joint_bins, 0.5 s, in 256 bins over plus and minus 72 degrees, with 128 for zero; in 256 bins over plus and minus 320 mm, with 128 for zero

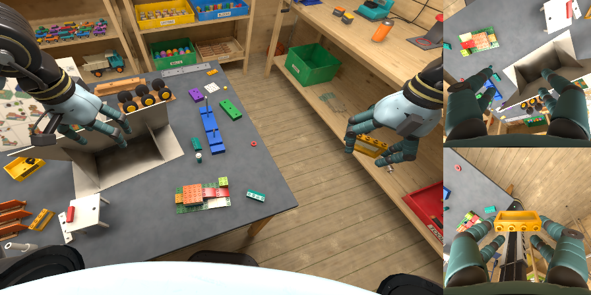R joints 112 77 -96 123 -73 101 -15, 364 -291 1132, -8 5 -100, -47 -88 -1, 59, tips 19 -37 131, 19 39 131, -19 31 130, -19 -29 130. L joints 53 77 -32 133 -86 107 141, 361 290 1133, 11 0 -99, 2 100 0, 76, tips 19 46 131, 19 -46 132, -19 -46 131, -19 46 131. Torso joints 777. Base. Head 4 56. Camera 123 5 1465, 56 4 -83, 7 -100 0

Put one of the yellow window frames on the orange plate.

122 117 126 133 126 118 137 102 128 127 128 128 130 129 128 130 128 128 126 128 128 128 128 128 128 128 128 175 128 128 128 128 128 128 128 128 128 128 128 128 128 128 128 128 128 128
